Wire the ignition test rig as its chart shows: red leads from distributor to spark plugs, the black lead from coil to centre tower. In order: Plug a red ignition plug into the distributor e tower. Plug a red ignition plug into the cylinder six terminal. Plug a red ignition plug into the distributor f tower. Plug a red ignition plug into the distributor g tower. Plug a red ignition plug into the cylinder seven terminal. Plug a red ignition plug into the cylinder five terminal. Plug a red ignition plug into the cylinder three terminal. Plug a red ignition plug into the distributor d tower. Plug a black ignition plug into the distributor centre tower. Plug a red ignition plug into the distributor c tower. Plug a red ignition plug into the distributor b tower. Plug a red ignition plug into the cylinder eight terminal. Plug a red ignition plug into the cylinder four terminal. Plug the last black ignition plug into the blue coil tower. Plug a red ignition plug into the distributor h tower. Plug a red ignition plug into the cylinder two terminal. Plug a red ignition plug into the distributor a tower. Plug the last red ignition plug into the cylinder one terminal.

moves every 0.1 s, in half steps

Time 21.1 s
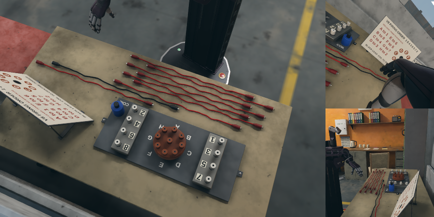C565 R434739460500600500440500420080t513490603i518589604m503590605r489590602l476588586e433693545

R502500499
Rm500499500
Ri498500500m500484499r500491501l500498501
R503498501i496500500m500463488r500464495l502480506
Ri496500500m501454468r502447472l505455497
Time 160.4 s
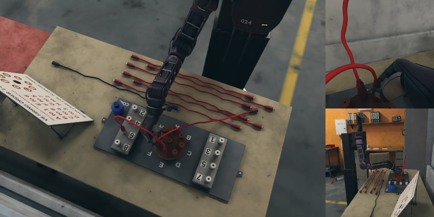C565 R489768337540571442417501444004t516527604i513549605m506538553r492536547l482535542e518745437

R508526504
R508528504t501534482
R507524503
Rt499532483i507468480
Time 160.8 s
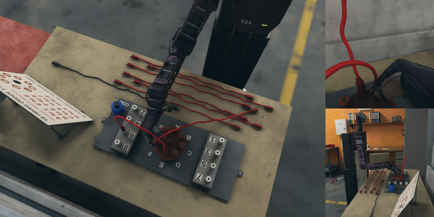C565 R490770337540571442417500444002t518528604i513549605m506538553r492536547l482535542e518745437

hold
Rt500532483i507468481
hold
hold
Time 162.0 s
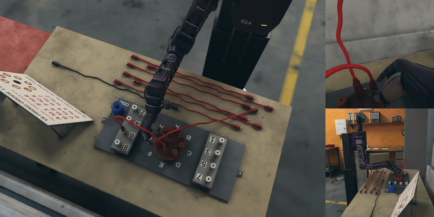C565 R488769339540572443417502444014t515521605i513558605m506537557r492535550l482533545e517745439

R480476538503498505500t498500500m500500502
R475470548509496511500l501500501
R472472569518492519500m499500502r500500502
R469480590526490528500l500500501
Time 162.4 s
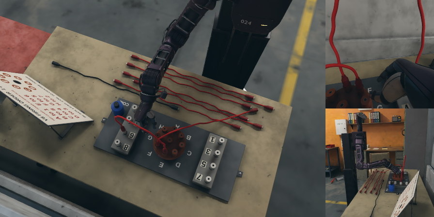C565 R482763352534580451419498441013t513521605i513557605m505537560r492534554l482533547e512743447

R477496609537484540500m500500502l500500501
R490514618545480549500r500499501l500500501
R502526621549480556500l500500501
R510532623548480557500m500500501l500500501
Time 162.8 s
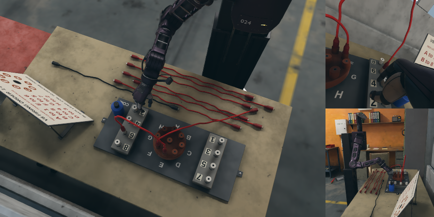C565 R478767377507598480429491430013t513521605i513557605m506537561r492534555l482533549e506738465

R517534623547480555500l500500501
R520534624547480553500l500500501
R522536627546480551500
R524536626544480552500e544458588
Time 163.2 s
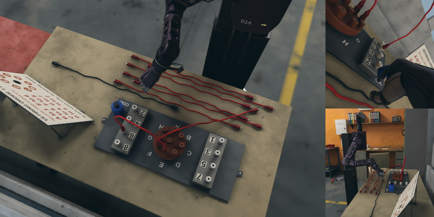C565 R480773403471595509444491418013t513521605i513557605m505537562r492534555l482533550e512731483

R527534626544478552500e554456584
R527528624543478550500e563454576
R528522614536482543500e566454566
R527516598528486534500e558454555
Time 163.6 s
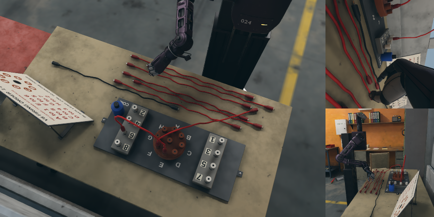C565 R483778426442578525457496410013t513521605i513557605m505537562r492534555l482533550e524722499

R523510578520492523500
R516506557512494514500
R508504530506498506500
R504502509
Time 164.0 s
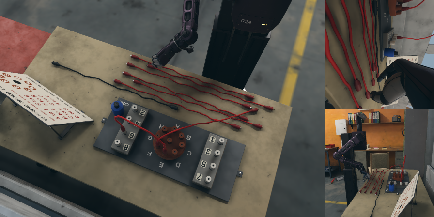C565 R486779439432568528462500408013t513521605i513557605m505537562r492534555l482533550e531715506

hold
hold
hold
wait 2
R499500496
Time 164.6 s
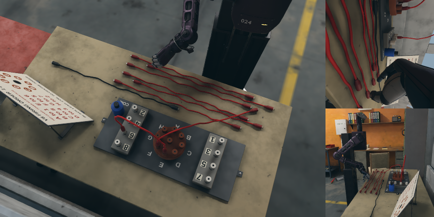C565 R486779439432568529461500408013t513521605i513557605m505537562r492534555l482533550e531715506

hold
hold
hold
R497504499501500502500t500504499i501497499
R494512499t500509498i501491498m500499499r500500499l501500499
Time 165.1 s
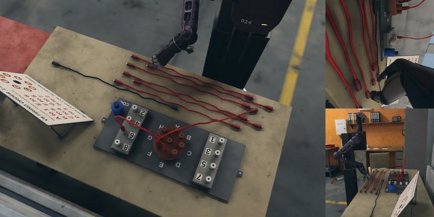C565 R486779438432568529461501408012t513522604i513557605m505537562r492534555l482533550e531716506

R492526498499498503500t500504499i500497499m500499501r499500500l501500500
R489536498t501508498i501492498m500500499r500501498l500500499
R490540499t499496501i499504501m500500501r500500501l500500501
R490540499r500500501
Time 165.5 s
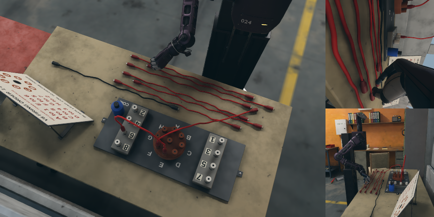C565 R484786438431567528462500408001t513529603i514550604m506537561r492534554l482533549e531719503

R493534497
R495528496t500497501
R496520498
R499514498
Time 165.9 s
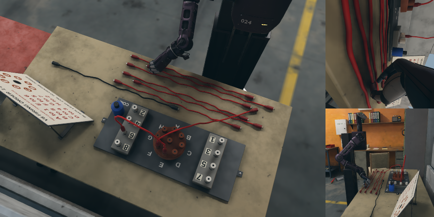C565 R482792438431567528462500407010t512523605i513555605m506536562r492534556l482533550e531722501

R499508498
hold
hold
hold
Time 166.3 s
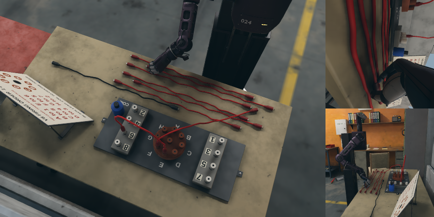C565 R482793438431567528462500408010t512523605i513555605m506536562r492534556l482533550e532722500

hold
R502500499t500507500i500497501
Re493500500
Rt500507500i501495500
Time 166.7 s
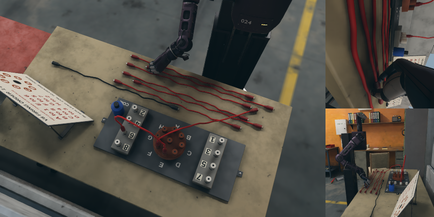C565 R482793438431567528462500407005t512527605i513554606m506536562r492534556l482533550e531722501

Rt501505498i501494498
Rt502515494i503484494m500500498r500500498l500500498
Rt503524489i504476489m500500497
Rt503527488i505474488r500500497l501500498
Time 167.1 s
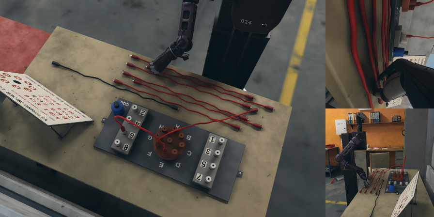C565 R482793438431567528462500407003t513529604i514552605m506536560r492534554l482533548e531722501

Rt503525489m500500497l501500498
R502496499r500500498
R502488499m500500497r500500498l500500498
R501480494499500498500
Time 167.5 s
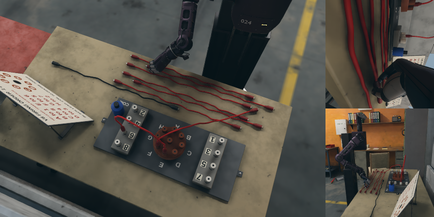C565 R482791439431567528462500408003t512529604i513552605m506537557r492534551l482533546e531722501

R499472491497502495500m500500497r500500498l500500498
R494464480494506487500
R490456463491508482500m500500498r500500498l500501498
R487456444486510476500
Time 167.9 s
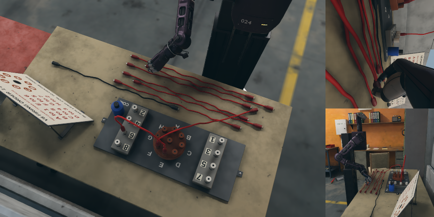C565 R481784434439575527458499409003t512529604i513552605m506537554r492533549l482534544e526719502

R486456432483512471500e437504477
R490460425479514466500m500501499r500501499l500501499e435510471
R494466422477516465500e443514466
R498472425474516465500
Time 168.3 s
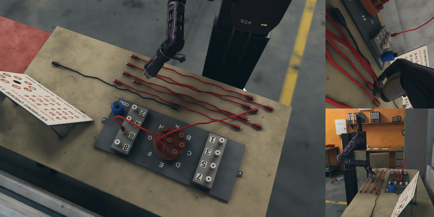C565 R480778421458588521450497413003t512529604i513552605m506537553r492534548l482535543e515721496

R502474427471516464500
R504478427469516465500t504526488i505475488r500501499
R505480429469518465500
R505482432468518466500
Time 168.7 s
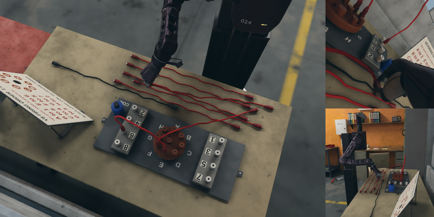C565 R481773404487599503438494422003t512529604i513552605m506538553r492535547l482535543e510726489

R509482434467518469500
R510484433467518469500
R510484433467518469500
R511482430466518470500
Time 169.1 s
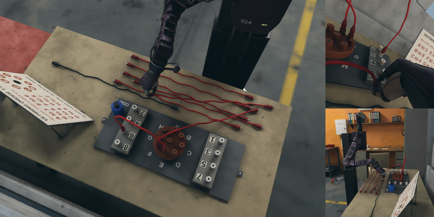C565 R484770392506599484428493431003t512529604i513552605m506538553r492535547l482535543e511732482

R513482429466518470500
R513480426466518470500e513530455
R513478422467518472500
R514476413465518473500
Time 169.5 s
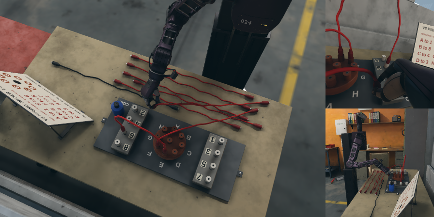C565 R487766374524587457417495444003t512529604i513552605m506538553r492535547l482535543e514738472

R514476406466518475500
R513476405470516477500
R510476407475514481500
R505480417480512484500
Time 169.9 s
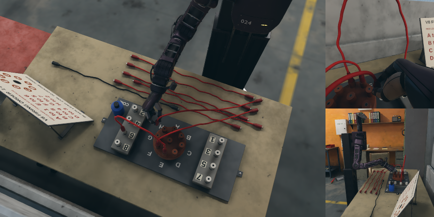C565 R490760354531572438411498454003t512529604i513552605m506538553r492535547l482535543e520745456

R500488435485510488500
R499492460491506494500
R501496483
R502498496t506525488r499501500
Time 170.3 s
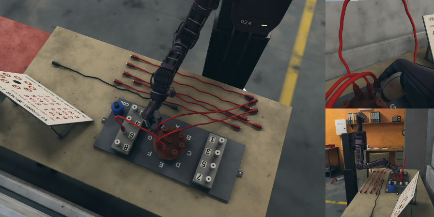C565 R489759347532567433410500457003t511529604i513552605m506538553r492535547l482535543e522746447

hold
hold
R502500499
hold
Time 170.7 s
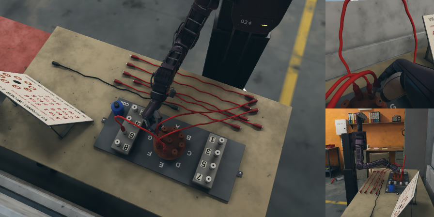C565 R489759347532568433410500457003t513529604i513552605m506538553r491536547l482535543e522746447

hold
hold
hold
hold
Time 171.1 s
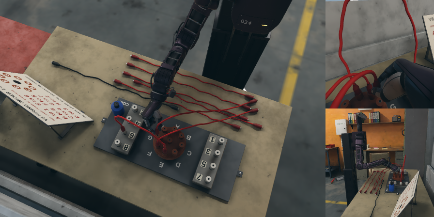C565 R489759347532568433410500457003t514529604i513552605m506538553r491536547l482535543e522746447

hold
hold
hold
hold
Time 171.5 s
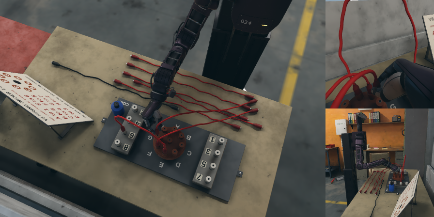C565 R489759347532568433410500457003t514529604i513552605m506538553r491536547l482535543e522746447

hold
hold
hold
Rt502525489
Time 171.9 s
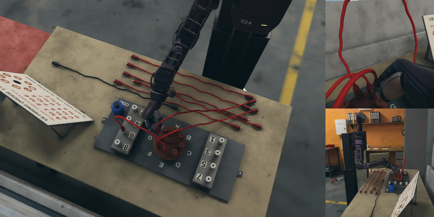C565 R489759347532568433410500457003t514529604i513552605m506538553r491536547l482535543e522746447

hold
hold
hold
hold
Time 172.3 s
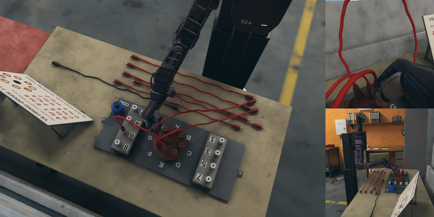C565 R489759347532568433410500457003t513529604i513552605m506538553r491536547l482535543e522746447

hold
hold
hold
hold
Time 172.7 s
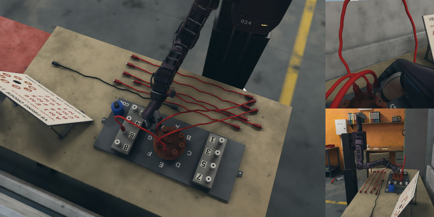C565 R489759347532568433410500457003t513529604i513552605m506538553r491536547l482535543e522746447

hold
hold
hold
hold
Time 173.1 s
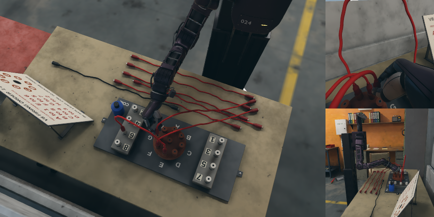C565 R489759347532568433410500457003t512529604i513552605m506538553r491536547l482535543e522746447

hold
hold
hold
hold
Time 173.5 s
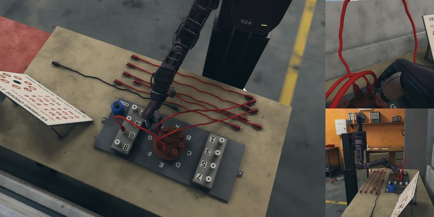C565 R489759347532568433410500457003t512529604i513552605m506538553r491536547l482535543e522746447

hold
hold
hold
hold
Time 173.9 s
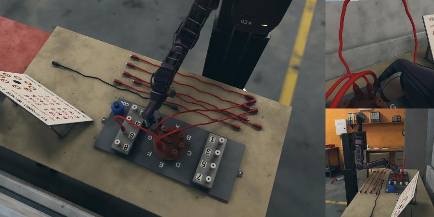C565 R489759347532568433410500457003t512529604i513552605m506538553r491536547l482535543e522746447

hold
hold
hold
hold
hold
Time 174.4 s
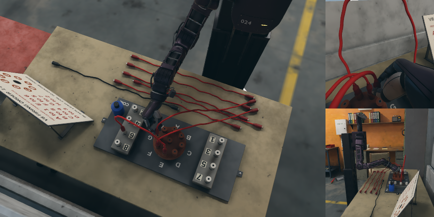C565 R489759347532568433410500457003t512529604i513552605m506538553r491536547l482535543e522746447

hold
hold
hold
Rt506526488
hold
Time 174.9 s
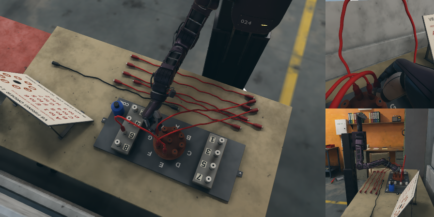C565 R489759347532568433410500457003t512529604i513552605m506538553r491536547l482535543e522746447

hold
hold
hold
Rt503526488
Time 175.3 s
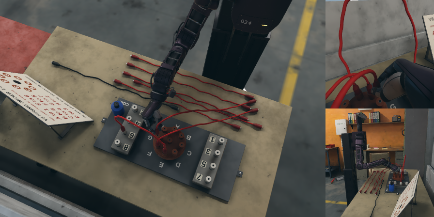C565 R489759347532568433410500457003t514528604i513552605m506538553r491536547l482535543e522746447

hold
hold
hold
hold
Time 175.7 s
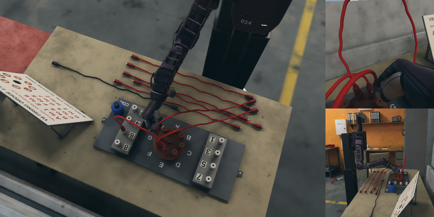C565 R489759347532568433410500457003t514528604i513552605m506538553r491536547l482535543e522746447

hold
hold
hold
hold
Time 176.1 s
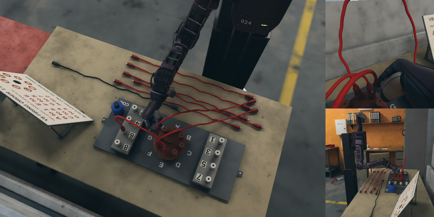C565 R489759347532568433410500457003t514528604i513552605m506538553r491536547l482535543e522746447

hold
hold
hold
hold
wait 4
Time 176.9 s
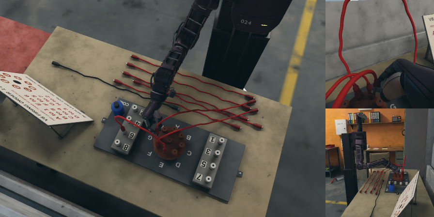C565 R489759347532568433410500457003t514528604i513552605m506538553r491536547l482535543e522746447

hold
hold
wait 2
Rt502525489
hold
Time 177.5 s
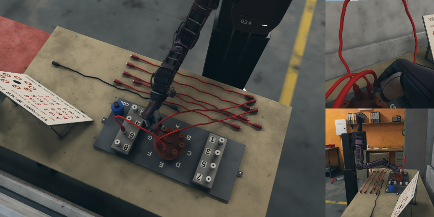C565 R489759347532568433410500457003t513528604i513552605m506538553r491536547l482535543e522746447

hold
hold
hold
hold
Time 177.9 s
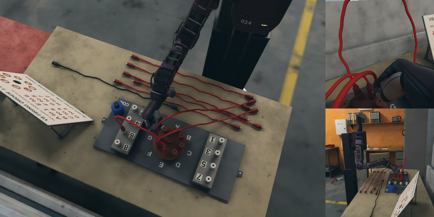C565 R489759347532568433410500457003t512529604i513552605m506538553r491536547l482535543e522746447

hold
hold
hold
hold
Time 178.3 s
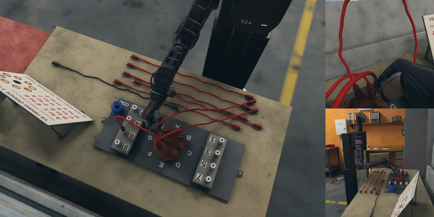C565 R489759347532568433410500457003t512529604i513552605m506538553r491536547l482535543e522746447

hold
Rt505525489
hold
hold
